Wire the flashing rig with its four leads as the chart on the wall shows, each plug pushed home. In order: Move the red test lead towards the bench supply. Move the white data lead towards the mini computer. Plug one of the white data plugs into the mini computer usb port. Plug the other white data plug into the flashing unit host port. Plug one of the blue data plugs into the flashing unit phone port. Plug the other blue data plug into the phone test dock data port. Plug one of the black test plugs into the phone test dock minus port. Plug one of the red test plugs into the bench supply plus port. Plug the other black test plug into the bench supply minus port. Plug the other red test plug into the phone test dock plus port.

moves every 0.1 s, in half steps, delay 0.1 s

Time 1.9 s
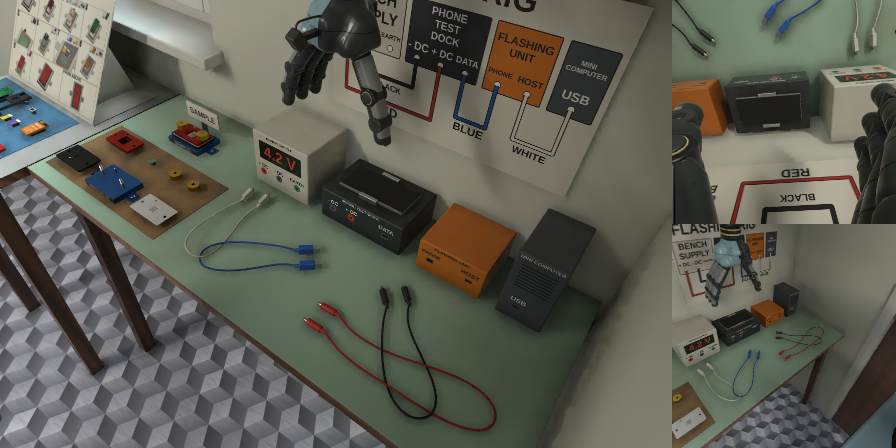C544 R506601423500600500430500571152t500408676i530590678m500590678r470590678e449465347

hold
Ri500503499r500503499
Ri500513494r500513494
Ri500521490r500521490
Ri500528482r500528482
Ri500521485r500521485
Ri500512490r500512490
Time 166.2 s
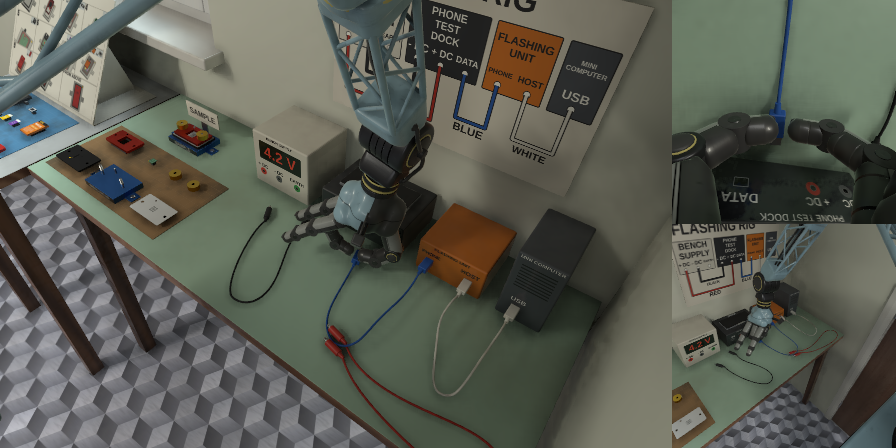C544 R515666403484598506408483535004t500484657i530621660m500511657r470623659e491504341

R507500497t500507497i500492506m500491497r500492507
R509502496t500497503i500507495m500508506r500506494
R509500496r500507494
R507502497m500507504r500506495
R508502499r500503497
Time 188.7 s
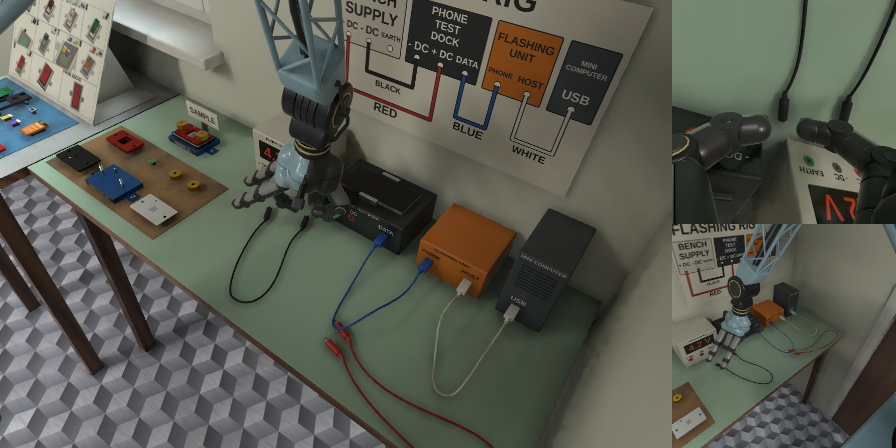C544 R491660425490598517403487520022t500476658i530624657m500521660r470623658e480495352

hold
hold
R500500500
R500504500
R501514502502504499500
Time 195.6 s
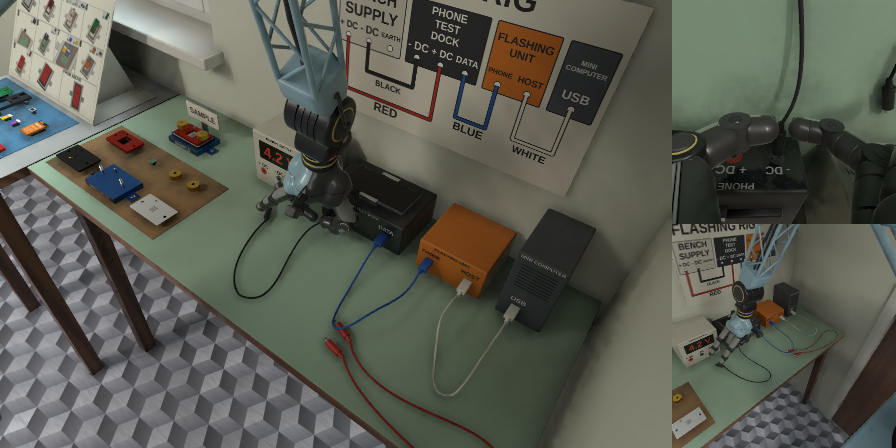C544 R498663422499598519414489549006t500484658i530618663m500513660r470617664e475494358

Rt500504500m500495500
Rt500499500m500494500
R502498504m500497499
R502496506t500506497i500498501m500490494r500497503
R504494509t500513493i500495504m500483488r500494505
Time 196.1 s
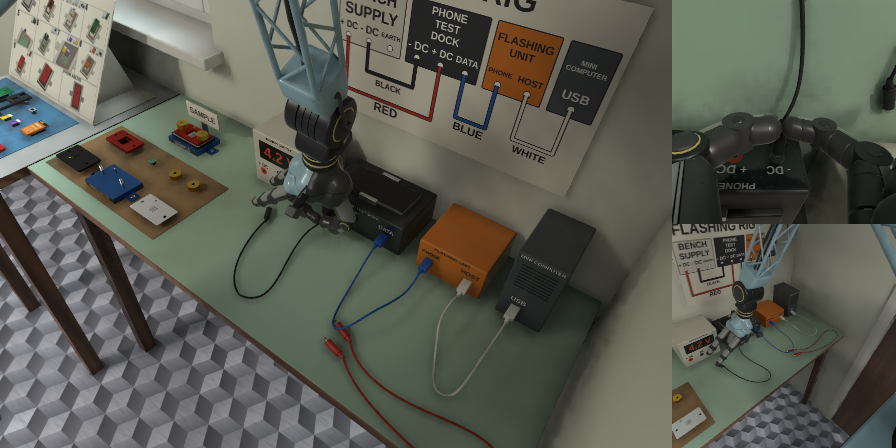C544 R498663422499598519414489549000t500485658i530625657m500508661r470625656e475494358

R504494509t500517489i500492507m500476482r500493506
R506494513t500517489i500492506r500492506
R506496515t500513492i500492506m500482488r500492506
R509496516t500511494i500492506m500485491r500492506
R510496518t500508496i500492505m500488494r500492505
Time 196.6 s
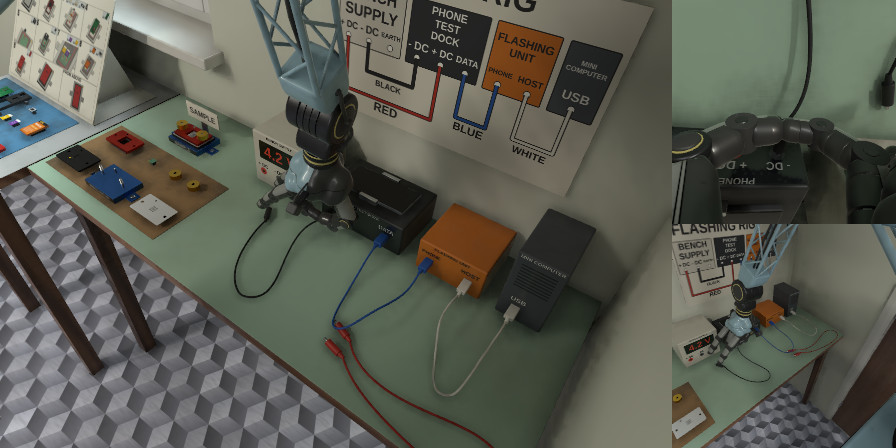C544 R499663423499598519414489550000t500489657i530614666m500505658r470615665e475494358

R511496519t500506497m500492496r500492505
R511498521i500498501r500495503
R511498521i500499500m500491495r500499501
Rt500507497i500501499m500490495
R505500511t500508496m500489494
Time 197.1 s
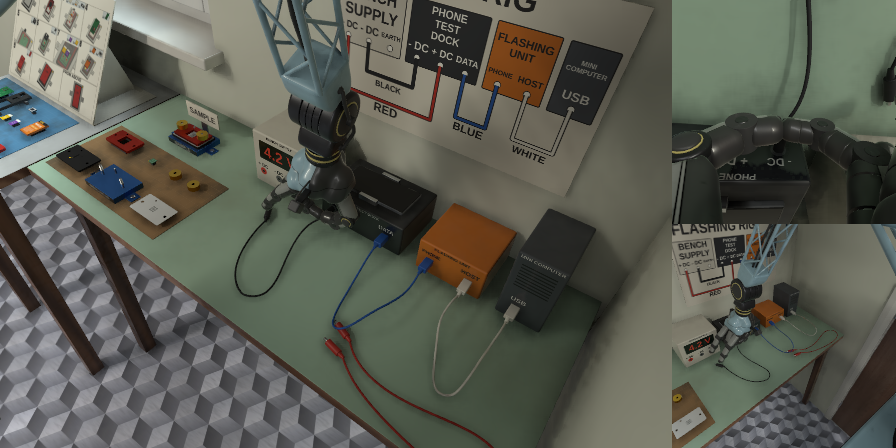C544 R499662424499598518414489550000t500488657i530608670m500506658r470607670e475494358

R502502504
R497502499500498500500i500499501m500488493r500499500
R496504495t500506497i500499501m500491496
Rt500504498i500501500m500495498r500502499
Rt500503499i500504497m500496499r500505497
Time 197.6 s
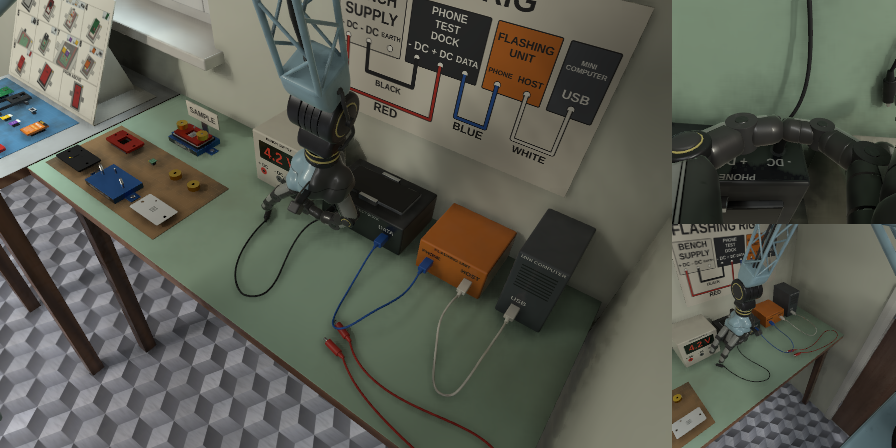C544 R499662423499598519414489549000t500488657i530607670m500506659r470606670e475494358

Ri500506496r500507496
Rt500504498m500495498
hold
Rt500502499i500504497m500499499r500504497
Rt500496499i500508494m500506500r500508494
Rt500493500i500511491m500511501r500510492
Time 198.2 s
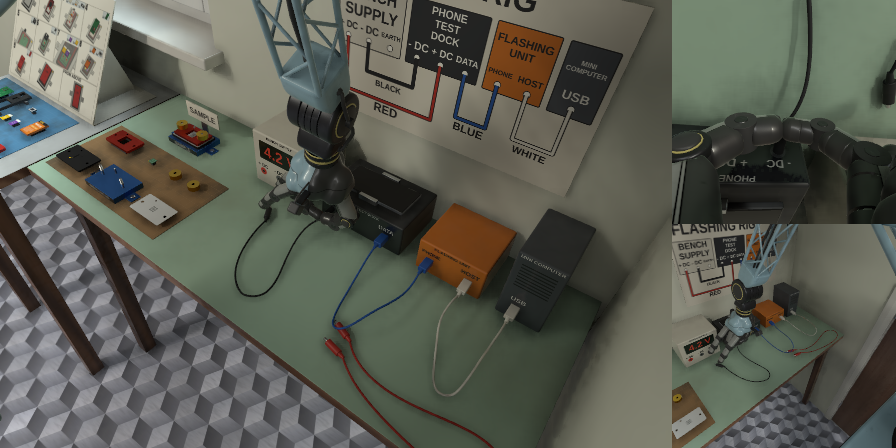C544 R499662423499598519414489549000t500488658i530613666m500506659r470614666e475494357

Rt500493500r500508493
Rm500509502
Rm500504501
Rm500501500
R499498498
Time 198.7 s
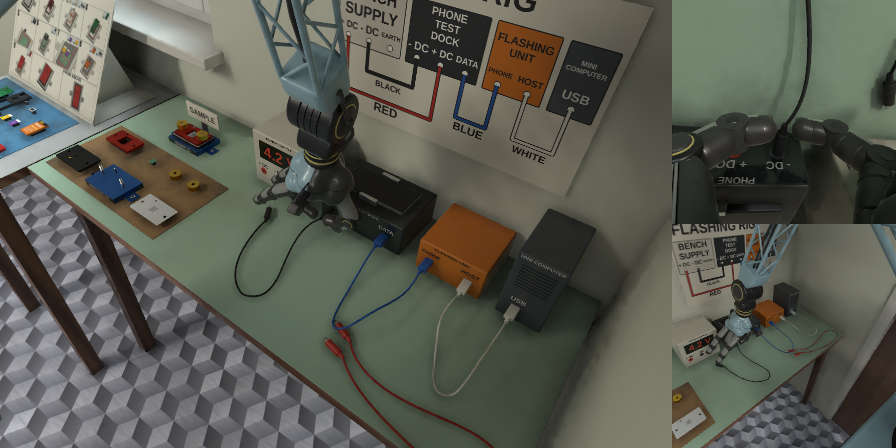C544 R499663423499598519414489549014t500481658i530624657m500518660r470624657e475494358

R498486496
R497474493
R501468471499492498500
R505472446499480498500t500498500m500501500
R511484419499470498500t500495500m500505500
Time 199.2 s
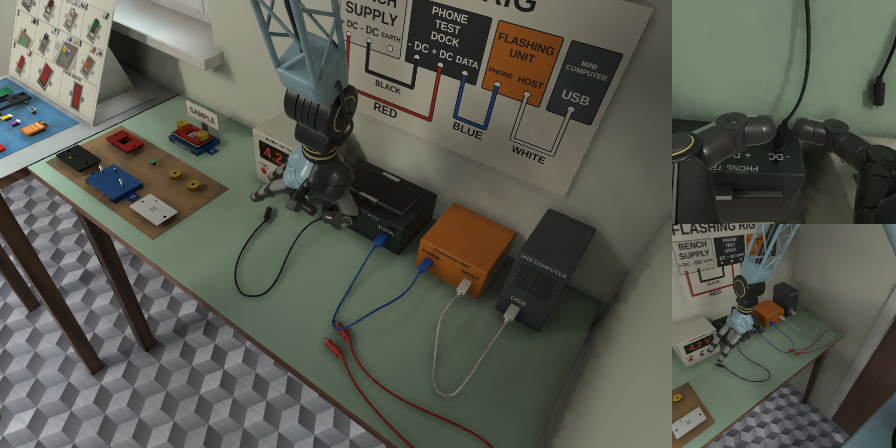C544 R499658419499598518412490546014t500480658i530624657m500518660r470624657e474491355

R514496402498464496500
R516504395498460496500t500496500
R514502396498458496500
R517502393498460496500
R516502395498460496500e522496414
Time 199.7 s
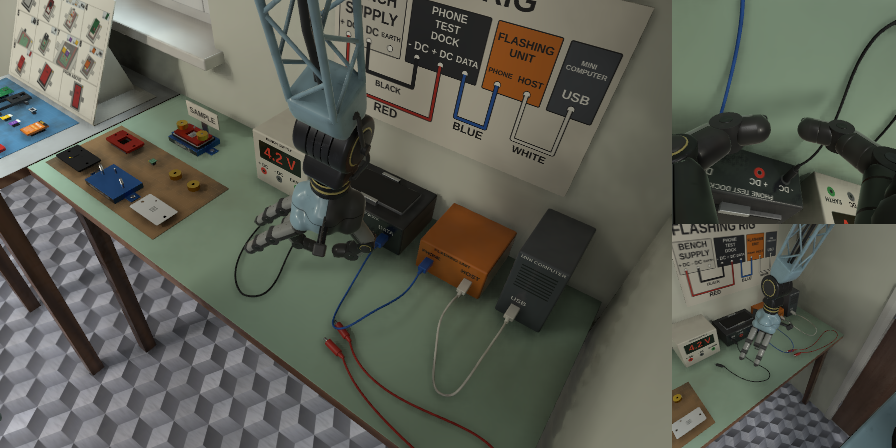C544 R502657394496599517401494513024t500476658i530624657m500523660r470624657e481487335

R516504395498460496500e519498413
R516504395500460496500e517500408
R516504395500460496500e516502401
R514504396501460497500e514504402
R513506405501464497500e512508412
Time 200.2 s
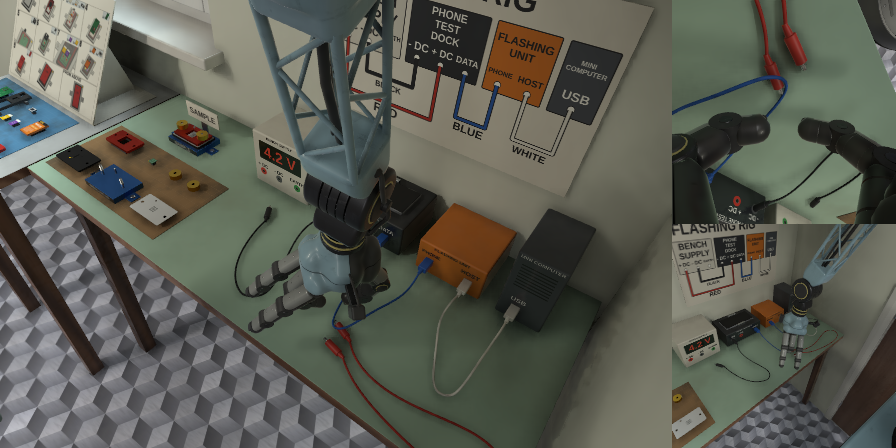C544 R506657367495599515403499477024t500475658i530624657m500523660r470624657e485486311

R512512421501470497500e510512428
R506522454499482498500e512518462
R502526484e514520496
R500520500
hold
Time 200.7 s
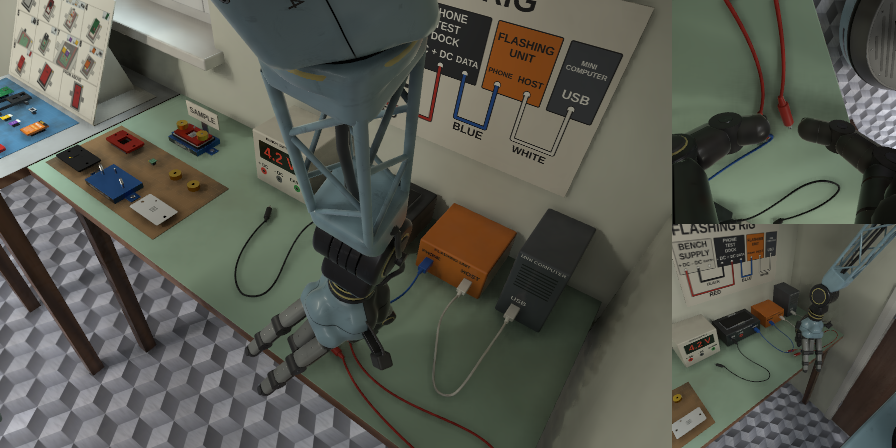C544 R507662354494599515408500460024t500475658i530624657m500523660r470624657e488490297

hold
hold
R498502501501494497500t500503500m500498500
R498504501502486495500m500498499
R497508499505474491500t500504499i500496503m500496498r500496504
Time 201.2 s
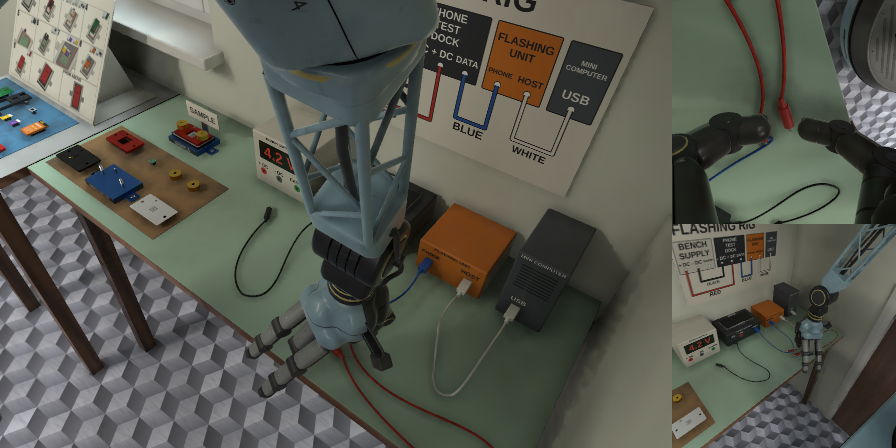C544 R507663354494599515409501459024t500476658i530624657m500523660r470624657e489490298

R497512499508466488500t500501500i500501500m500498500r500501500
R497518497508464488500i500499501m500498500r500499501
R495522498507468491500t500501499i500496504m500497499r500495504e513518490
R497524499504482494500t500499500i500501500m500500501r500501499e515520494
R499524498t500500501m500499501e512518508
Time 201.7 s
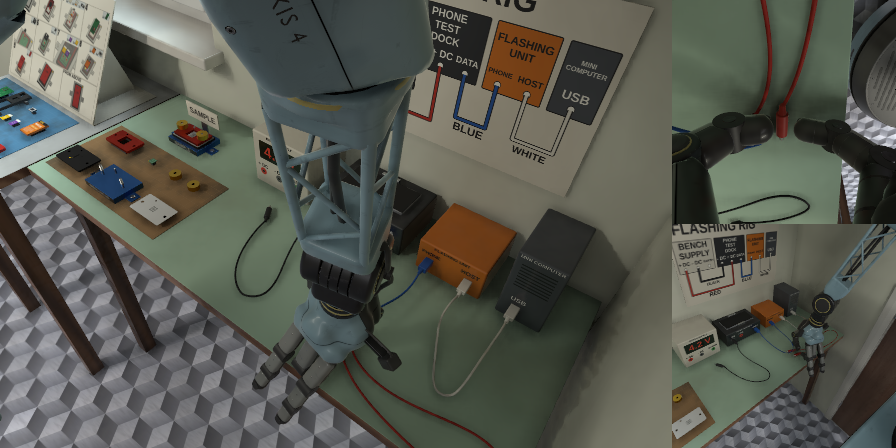C544 R507667354498598519425512435017t500479657i530622659m500518659r470618663e490492297

R500514500500500500500t500504501m500497501e506508513
Rm500495500
Rt500505500
Rt500504500m500496500
Rt500504500m500496500
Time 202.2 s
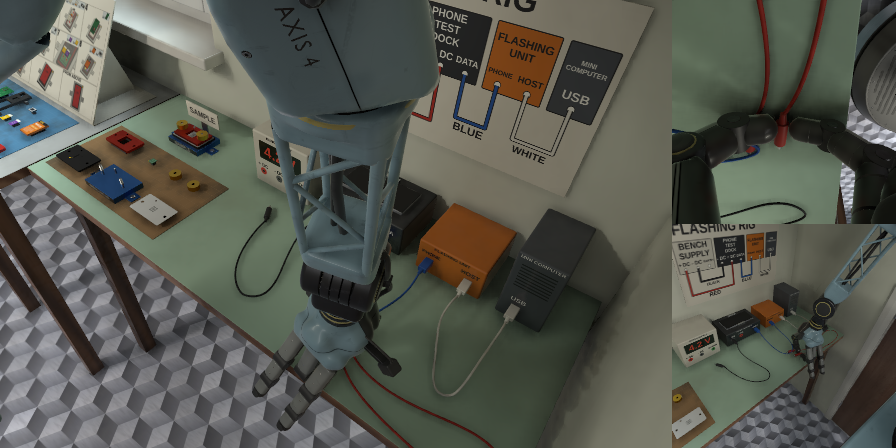C544 R507669353498598520425512434009t500482658i530624658m500514660r470623659e492495298

Rt500498500m500496500
Rt500500499m500498499
Rt500502498i500497502m500496498r500498501
Ri500493506r500494505
Rt500504499i500492507m500496498r500492506
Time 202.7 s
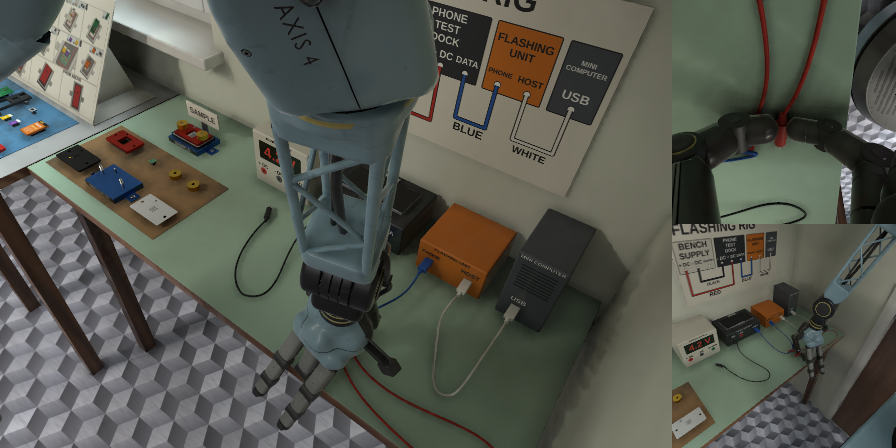C544 R507669353498598520425512434006t500483658i530621660m500512660r470620661e492495298

R500494500i500494505r500495504
R500488500i500496503r500497502
R500478500i500496503m500495498
R500472500
R500480500
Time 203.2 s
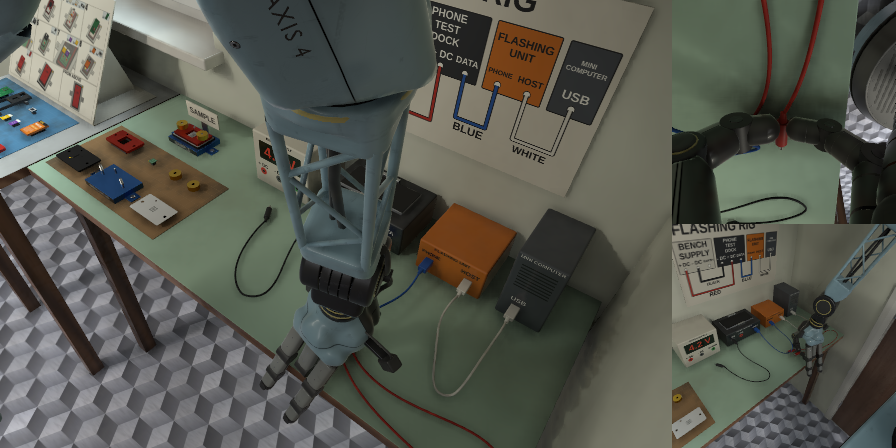C544 R507666353499598520425512435005t500484658i530612668m500512660r470609670e491493296

R500492500r500503498
hold
hold
hold
R489498509500504500500t500504497m500493496
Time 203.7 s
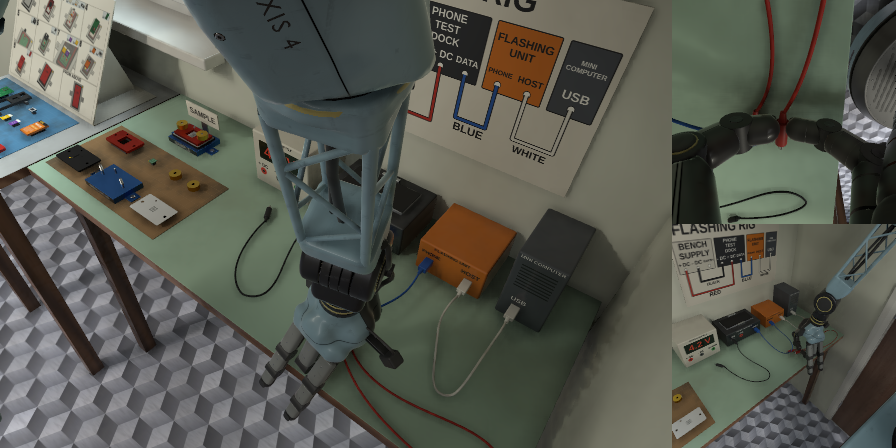C544 R507664353499598520425512434005t500484658i530611668m500512660r470610669e490492294

R476494519498510501500t500507496i500502499m500489494r500503498
R457490536498518501500i500502498m500488493r500504497e479470577
R442486547497524503500t500508496i500503498m500487493e470466596
R435486552497526503500t500509495m500486492e462466608
R436486554495526504500e457468608
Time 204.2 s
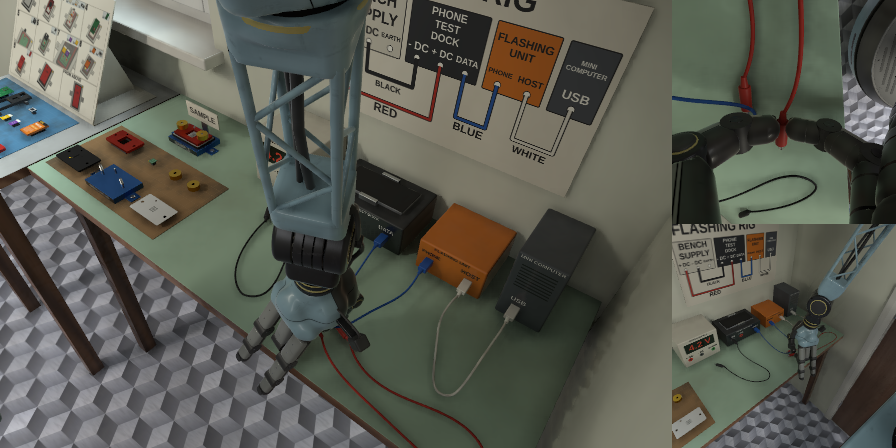C544 R497662361499598519417510445005t500484658i530610669m500512660r470612667e486487308

R434488555495526504500t500510494m500485491e455474602
R438490559495526504500e453478599
R438492564495528504500t500511494i500500499m500483490r500501499e453484592
R440492574496530506500
R440494583496534506500i500499500m500482489r500501499
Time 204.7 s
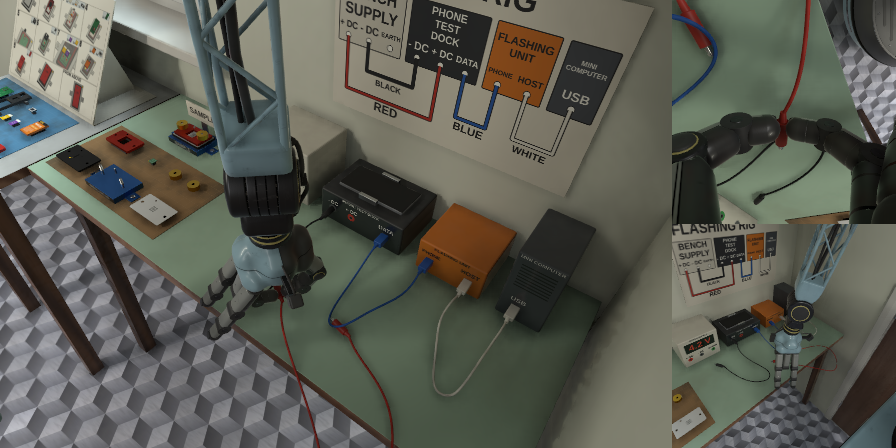C544 R482660376500599515406505467005t500484658i530612668m500512660r470611668e474480334

R439496592496536506500t500512493m500481488r500502499
R439498596498536505500
R439498596499534507500t500513492i500504497m500480487r500502498
R442498593499534507500
R449496598500536509500i500504497m500479486r500498501
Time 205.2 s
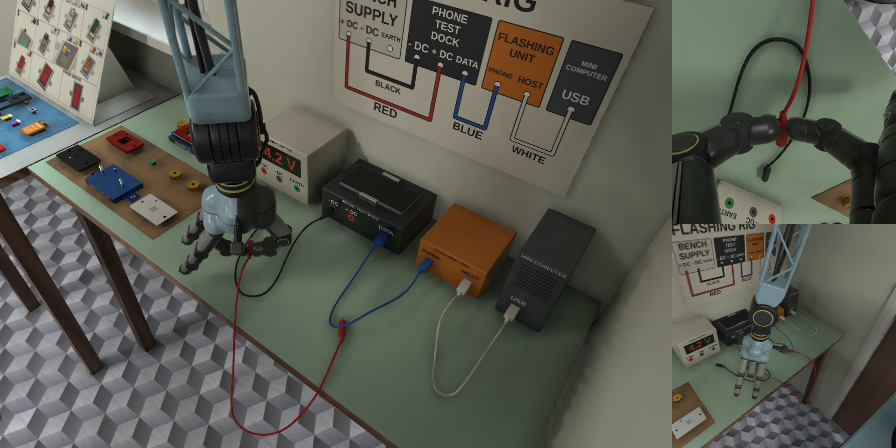C544 R466659400499599513400499498004t500484658i530606671m500512660r470611668e463480354

R457496603500538511500t500514491m500478485r500494504
R472496606502540510500i500503498m500477485r500492505
R481496606503540512500
R484500609504540514500t500515490i500503498m500476484
R489502610506540513500r500497502
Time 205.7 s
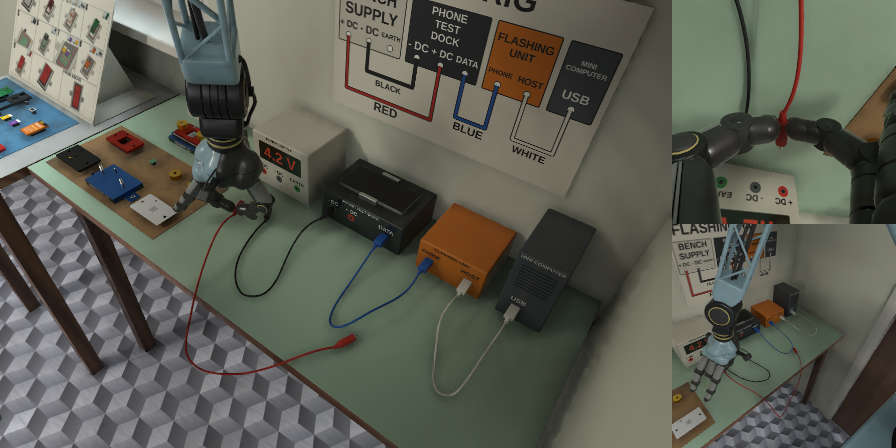C544 R458658426495599514406490533004t500484658i530606672m500512660r470603673e461485365

R496508602503534507500
R504514590501526502500
R513518566499516498500
R520518541500506496500
R515510520500500496500
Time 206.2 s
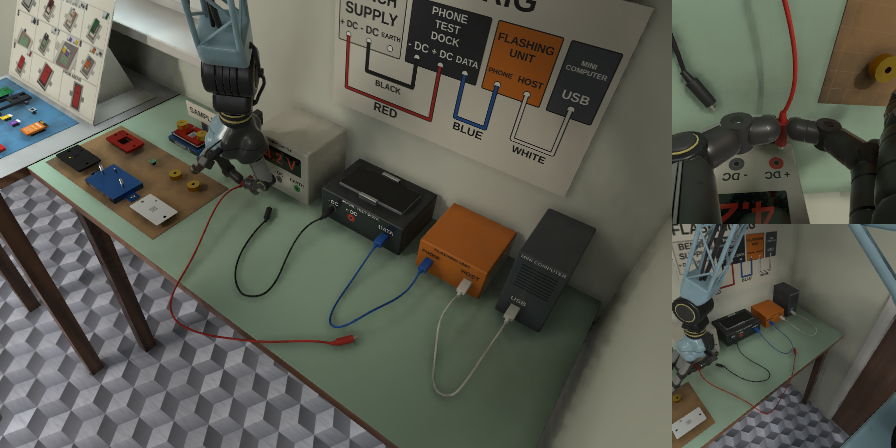C544 R459661449494599516417486554004t500484658i530606672m500512660r470601674e461494376

hold
R502500499
hold
R502500499
R507498506
R514496513
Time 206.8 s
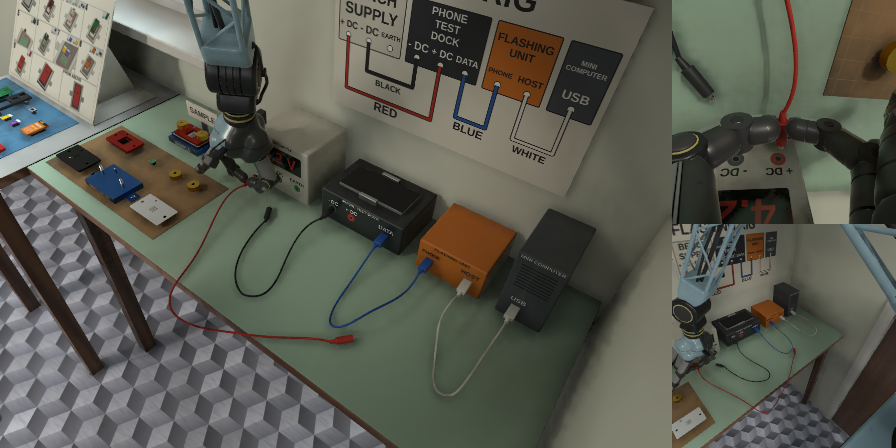C544 R460662450496599516417488554004t500484658i530606672m500512660r470601674e460496378

R516496517
R513498516500502500500
R508500514
R508498514
R507498510
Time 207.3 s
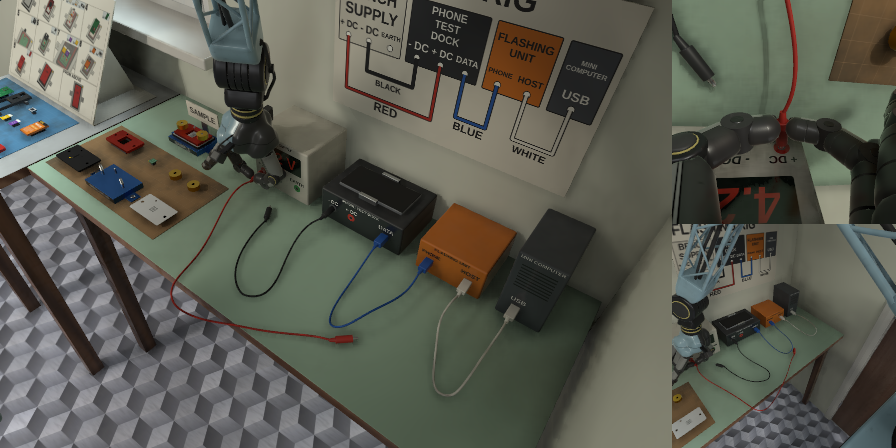C544 R463662453496599516417488554004t500484658i530605672m500512660r470601674e461498378

R506498508
R504498505
R503498503
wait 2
R501500502t500510494i500502499m500483490
R500500500t500502499i500501500m500496498
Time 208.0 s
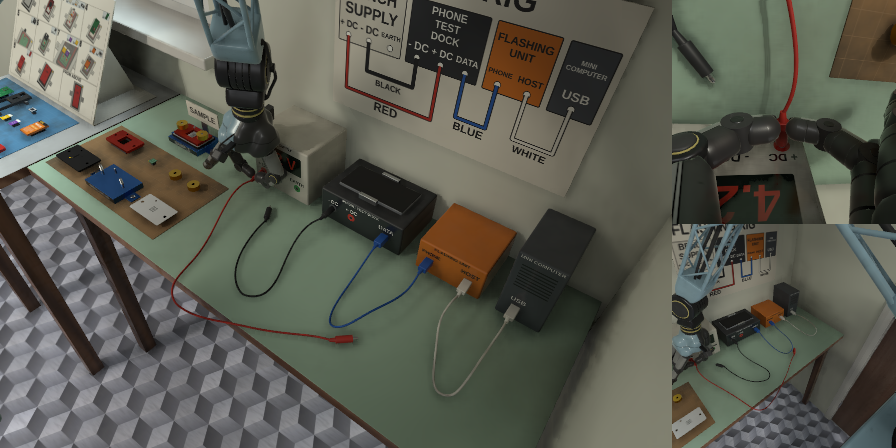C544 R463662454496599516417488554004t500484658i530605672m500512660r470601674e462498378

R496502495501498497500t500499500m500501500
R493502490501494497500m500501500
R490504487503494497500
R493502488503496497500t500499500m500501500
R492502492i500502499m500502500r500502499
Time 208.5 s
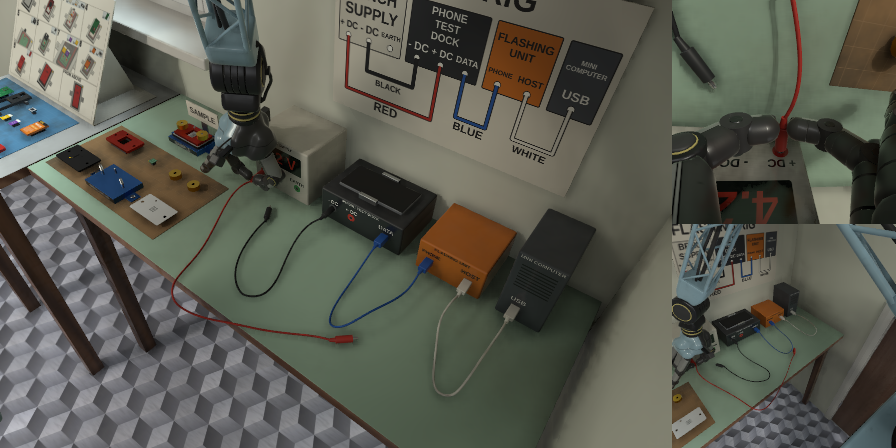C544 R462663452497598517415489552006t500484658i530605672m500513660r470601674e460497379

R495500498499498498500i500509494r500511493
Ri500512492r500516489
Rt500502500i500518486m500497500r500521484
Rt500506500m500494500
hold
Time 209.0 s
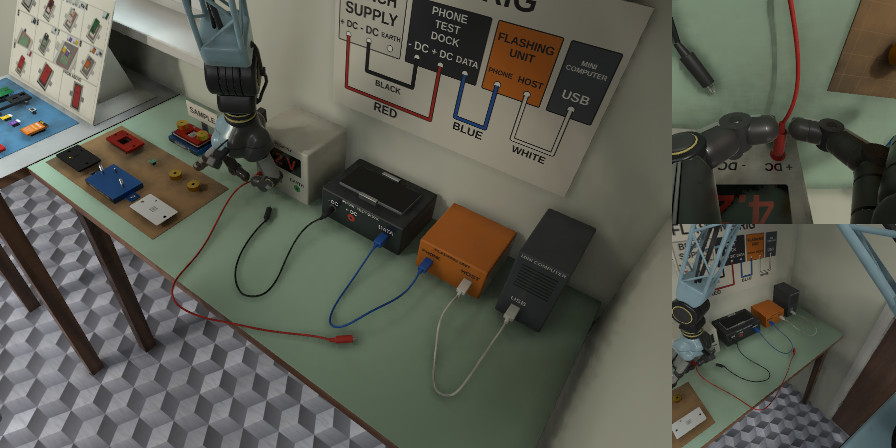C544 R461663452498599517414490551007t500484658i530619662m500513661r470618662e458496380

Rm500494500
Rt500499499m500494499
R502498504t500505496i500499501m500490494r500498502
R503498507t500512492i500495504m500482487r500493506
R506496508t500517489i500492507m500476482
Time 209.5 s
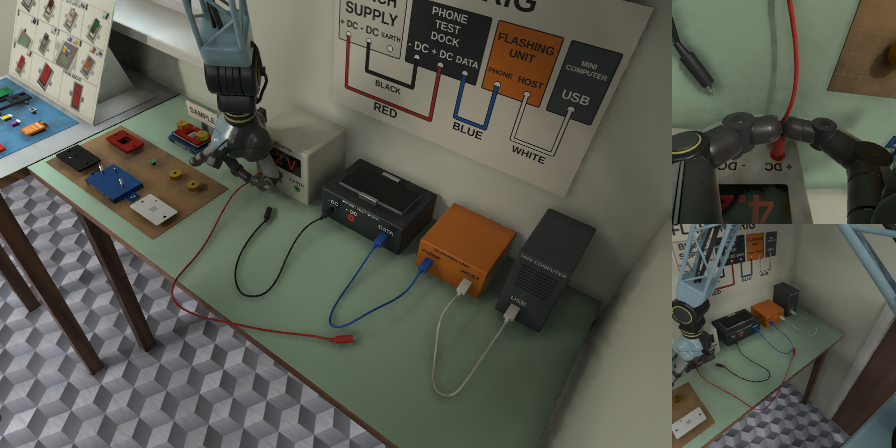C544 R461663452498599517414490551000t500486659i530624657m500508661r470624658e458496380

R507496512i500492507r500492506
R506494515i500492506r500492506
R507494517i500492506r500492506
R507496517i500492505r500492505
R509496516i500492505r500492505
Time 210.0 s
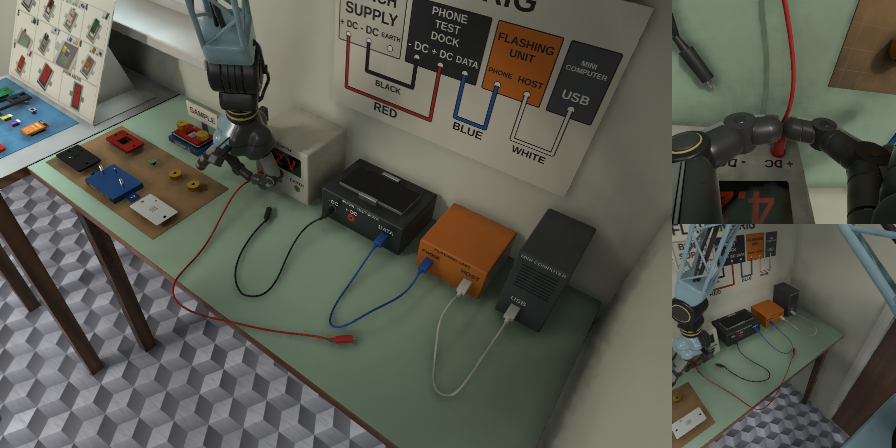C544 R462663453498599516415490551000t500487659i530612667m500508661r470612667e459496380

R509494516i500493505r500492505
Ri500492505r500492505
R505496511i500494503r500492504
R502498506i500500499
R500498500i500500499
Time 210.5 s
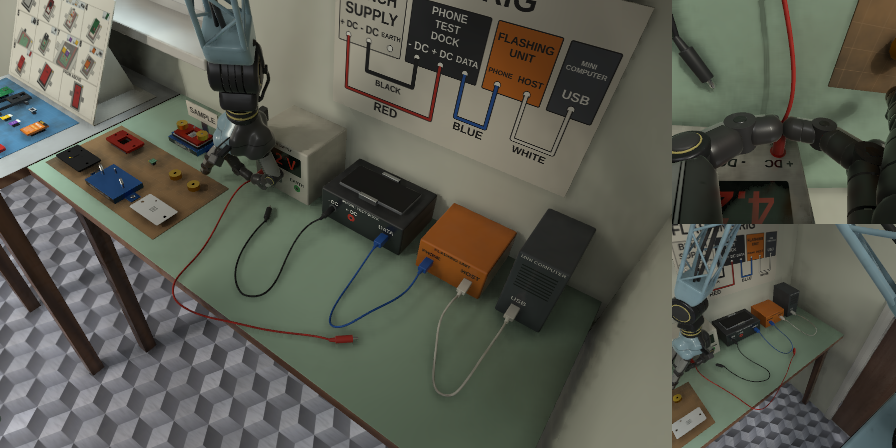C544 R462663453498599516415490551000t500487659i530601674m500508661r470599674e459497380

R498500496i500497501r500496502
R498500496i500493503
Ri500493503
hold
hold
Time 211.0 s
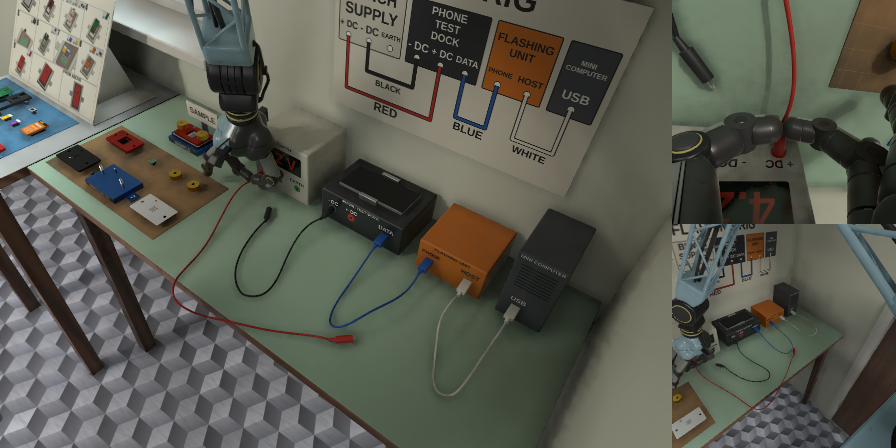C544 R462663453498599517415490551000t500487659i530596675m500508661r470595677e458496380

Rt500514491i500502500m500479485r500503498
Rt500506495i500512494m500490492r500514492
Rt500497499i500520488m500504498r500517491
Rt500493499i500525483m500509499r500522486
Rt500493500i500518487m500511500r500518487
Rt500494500i500511492r500514489
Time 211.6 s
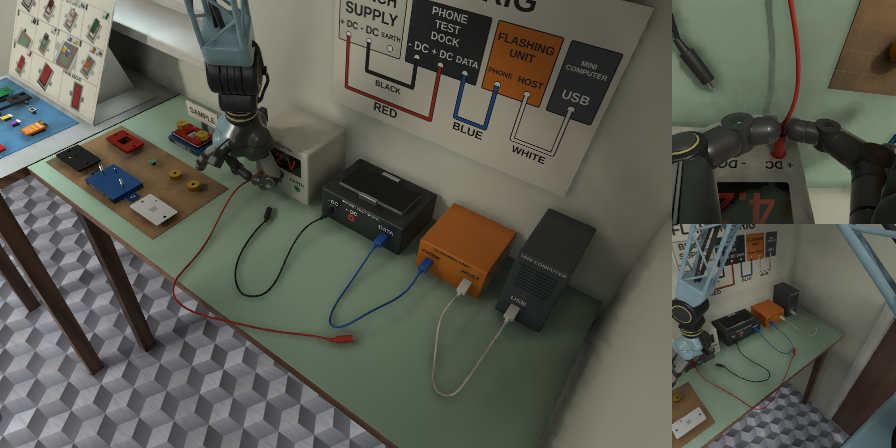C544 R462663452498599517414490551006t500484658i530617663m500513659r470614666e458496379

Rt500498500i500505496m500503501
hold
R499492498
R498482496
R502472484502494499500
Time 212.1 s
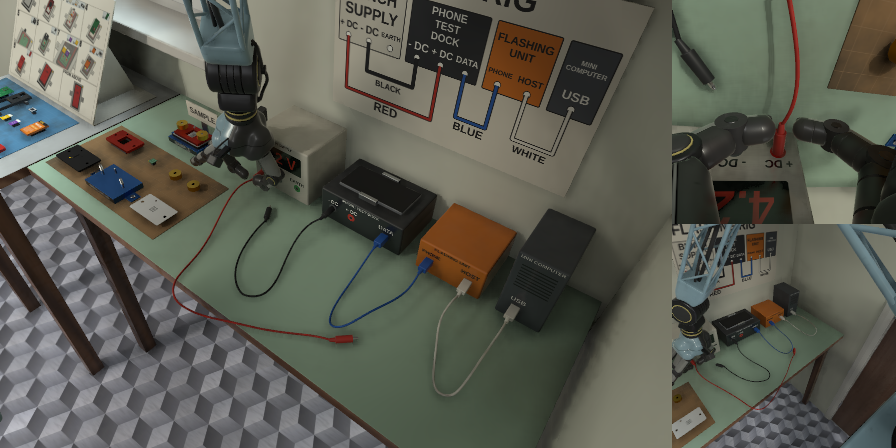C544 R461662452498599517414490551015t500480658i530624658m500518660r470625657e458496379

R511470465504482500500
R525478446505470502500t500497500m500503500
R539492429507460501500t500496500e565494424
R543506423507456501500m500503500e569504422
R538514427508458503500e576516419
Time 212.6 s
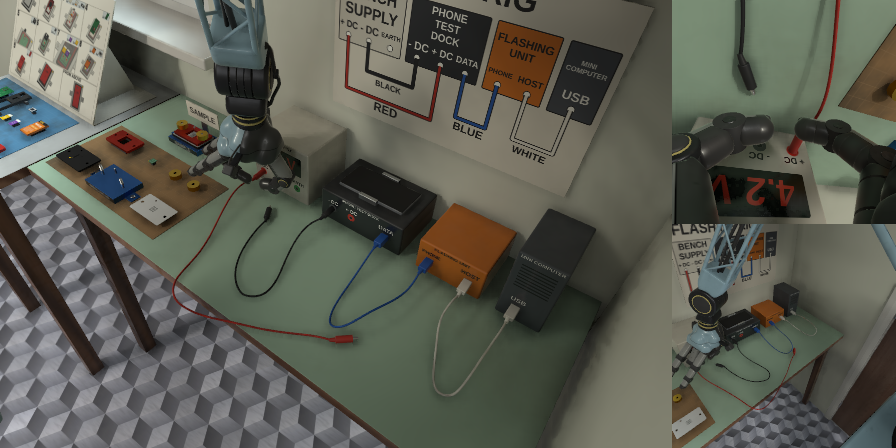C544 R466657442495598520406488533018t500479657i530623658m500520660r470625657e466491367

R532520443506468504500e572528430
R519526468503482503500e547528462
R505524491e519522494
R498516501e505512507
Re500502504
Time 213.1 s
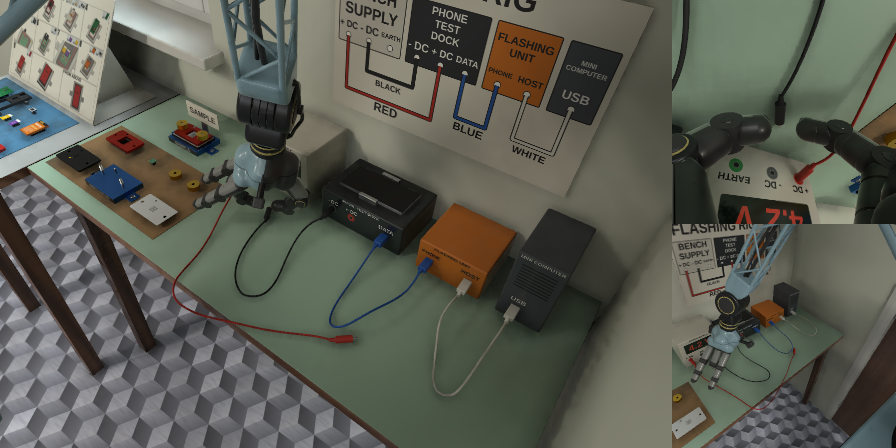C544 R471662431488597522401486509021t500476658i530623658m500521660r470625657e479496354

hold
hold
R499514503500502500500
R500528504
R498536505500502500500
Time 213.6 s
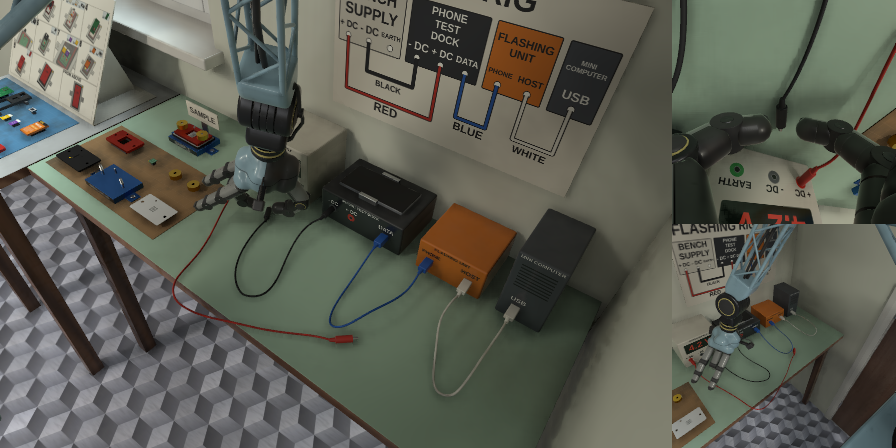C544 R472664431488597522402486510022t500476658i530623658m500521660r470625657e479497355

R498532501
R499518498
hold
hold
Rt500502501m500498500
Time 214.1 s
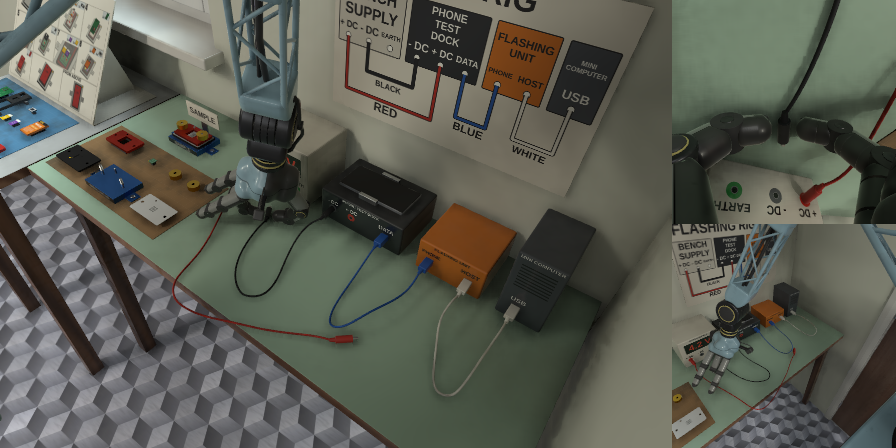C544 R471669431489597522402486511021t500477657i530623658m500521660r470625657e480501359

Rt500505501m500495500
Rt500505501
Rt500504501m500495500
Rt500503501m500495500
Rt500503501m500495500
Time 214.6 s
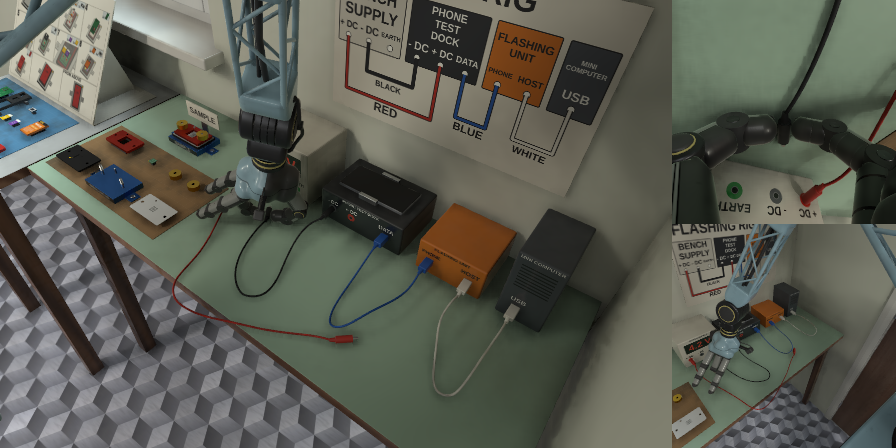C544 R472669431489597522402486511012t500481657i530623658m500516660r470625657e479501359

Rm500495500
Rt500504500m500498500
Rt500500499i500501499m500498498r500499501
Rt500501498i500497502m500495497r500496504
Ri500494505r500492507
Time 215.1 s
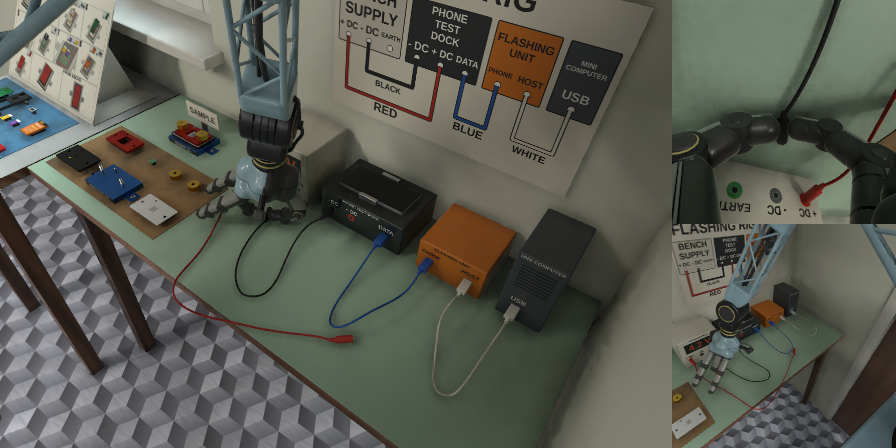C544 R472669431489597522402486511006t500484658i530623659m500513660r470625657e479501359

R500496500t500502499i500492506m500494498r500491507
R500488500i500495504m500495498r500492507
R500476500i500497502r500493505
R500470500m500496498r500492505
R500478500i500502498m500498499r500496503
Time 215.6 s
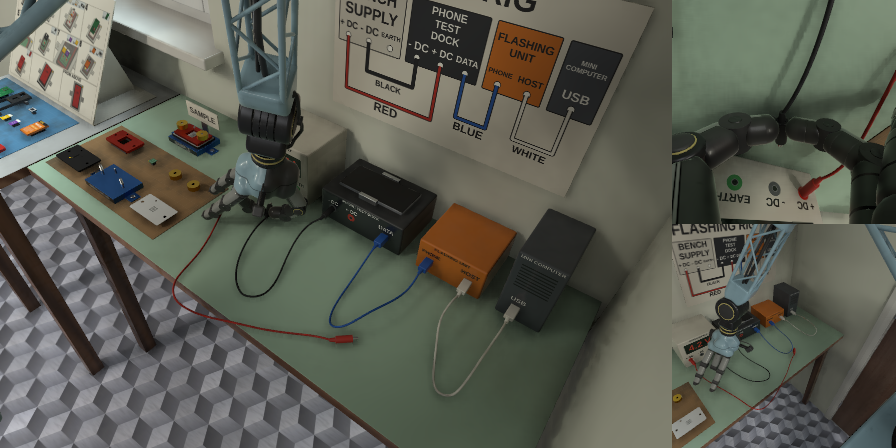C544 R471667431489597522402486511005t500483658i530611668m500511660r470614665e479499358

Ri500505496r500497502
Ri500507495
Ri500508494r500501499
hold
R500500500500502500500i500506496m500496498r500501499
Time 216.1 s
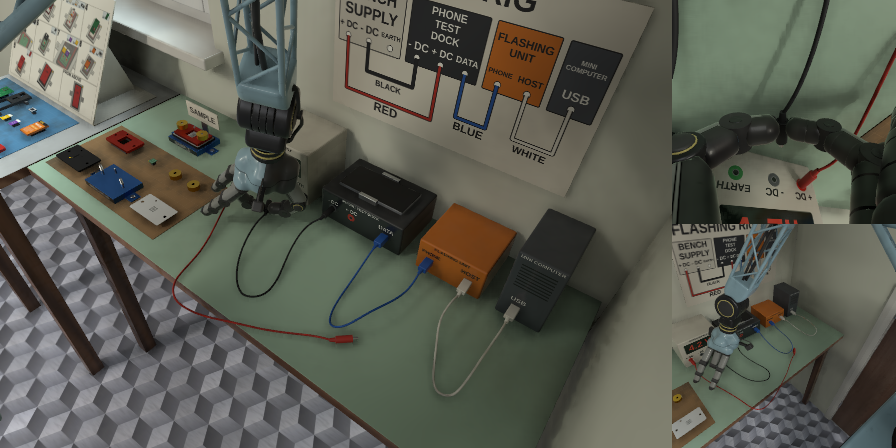C544 R471664431489597522402486511005t500484657i530611668m500512660r470610669e479498357

R495496504500508500500t500504498i500504497m500492496r500498501
R489492509500518500500t500507497i500501499m500489494r500495503
R480484519499534503500t500508496i500497502m500488493r500492505
R476480530500546504500i500494504m500487492r500492505
R483486540500548500500t500509495i500494504m500485492r500493504
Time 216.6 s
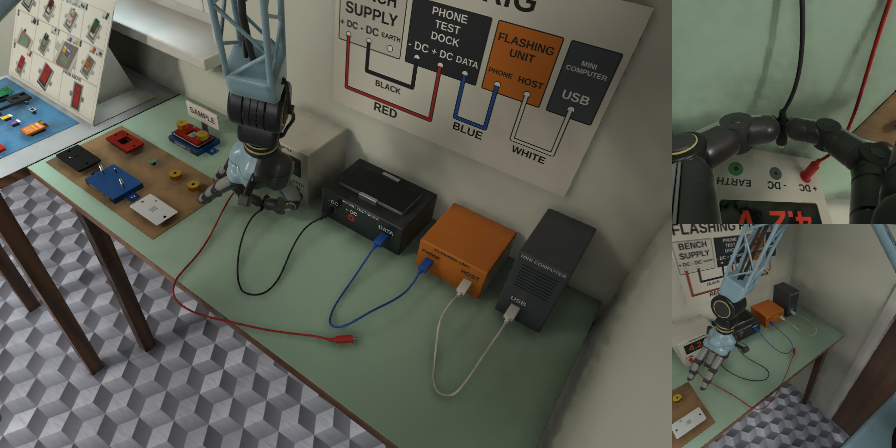C544 R469662434491597524405484528005t500484658i530613667m500512660r470605671e474495360

R494496546498542496500t500510495i500495503m500484491r500497502
R505506541498524494500i500496502r500499500
R513510529496508495500t500511494m500483490
R512508512i500497501m500482489r500501499
R504504505499500498500i500495502r500499500
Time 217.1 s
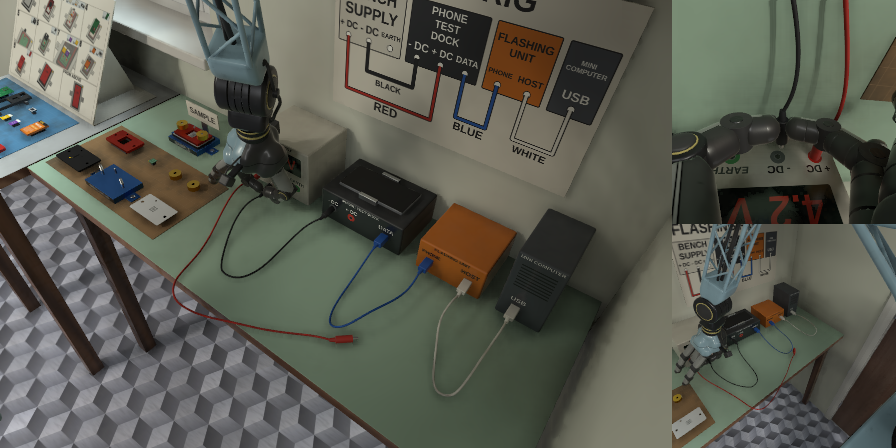C544 R469662443499597524415487550004t500484658i530606671m500512661r470600674e460492374

Rt500508495i500493504m500487492r500496502
Rt500507496i500492504m500488493r500495503
R501498502r500495502
R508498509i500495502
R513496516
